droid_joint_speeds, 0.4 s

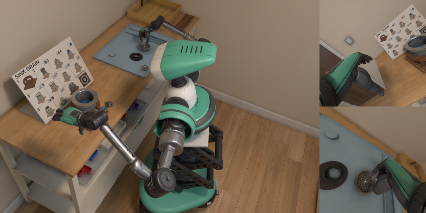R joints 124 118 -96 101 73 -67 16, 379 -654 66, -2 0 -100, 85 -53 -2, 15, tips 15 25 124, 15 68 126, 6 43 74, -10 40 66, -21 39 60. L joints 115 91 -67 116 99 -62 6, 517 328 271, 32 -13 -94, -87 35 -34, 96, tips 15 12 123, 21 -106 124, 4 -106 125, -13 -107 122, -28 -104 102. Torso joints 135. Base. Camera 118 1066 1235, 4 -69 -72, -98 -15 10

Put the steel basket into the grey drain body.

[-0.06, 0.04, -0.16, 0.01, -0.04, 0.23, 0.04, 0.96, 0.000, 0.012, 0.000, 0.002, -0.017, 0.000, 0.000, 0.000, 0.000, 0.000, 0.000, 0.000, 0.000, 0.000, 0.000, 0.00, 0.00, 0.00, 0.00, 0.00, 0.00, 0.00, 0.00, 0.000, 0.000, 0.000, 0.000, 0.000, 0.000, 0.000, 0.000, 0.000, 0.000, 0.000, 0.000, 0.000, 0.000, 0.000, 0.000, 0.000, 0.000, 0.000]
